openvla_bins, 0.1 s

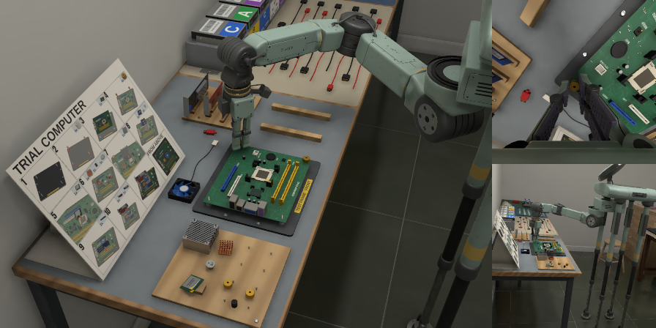R -19 -63 1441, 1 75 66, 39 60 -70, 15. Base. Camera 936, -1 -76 -65

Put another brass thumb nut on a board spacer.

128 128 128 128 144 141 0 128 128 128
